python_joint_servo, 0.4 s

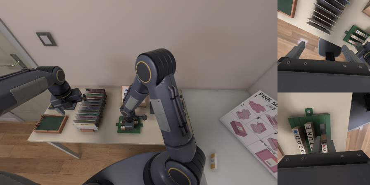R joints -29 49 -14 120 -24 21 154, 363 -83 53, -1 0 -100, -93 36 1, 16. L joints -23 22 -11 98 -17 66 20, 445 166 275, 0 0 -100, 0 -100 0, 110. Torso joints 526. Base. Camera 46 -25 775, 61 -22 -76, -34 -94 0
right.servo_j([-0.512, 0.853, -0.238, 2.089, -0.426, 0.368, 2.691])
right.gripper.move(0.016)
left.servo_j([-0.398, 0.381, -0.193, 1.715, -0.298, 1.147, 0.352])
left.gripper.move(0.110)
torso.move(0.526)
base.move(0.000, 0.000, 0.000)

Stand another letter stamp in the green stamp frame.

right.servo_j([-0.537, 0.891, -0.271, 2.078, -0.358, 0.338, 2.636])
right.gripper.move(0.000)
left.servo_j([-0.398, 0.381, -0.193, 1.717, -0.298, 1.145, 0.352])
